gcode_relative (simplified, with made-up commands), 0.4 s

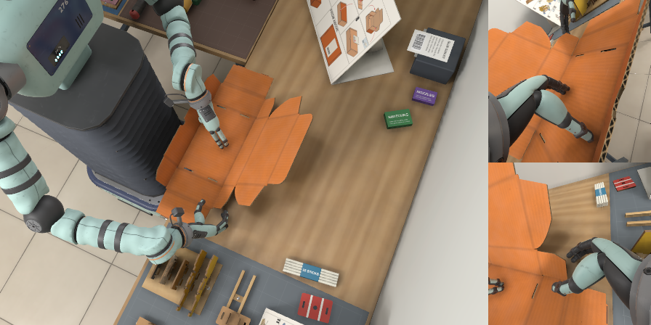R 509 -174 47, -24 82 -52, 91 0 -42, 54, tips 12 6 104, 18 73 105, 3 72 105. L 397 35 14, 0 0 -100, -87 50 0, 81, tips 13 11 103, 18 -88 105, 3 -90 105. Base. Camera 808 -355 1212, -23 27 -94, 90 43 -9

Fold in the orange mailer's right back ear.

T1 G91 G1 X-21.3 Y20.8 Z7.6 A0.0 B0.0 C0.9 S54.4
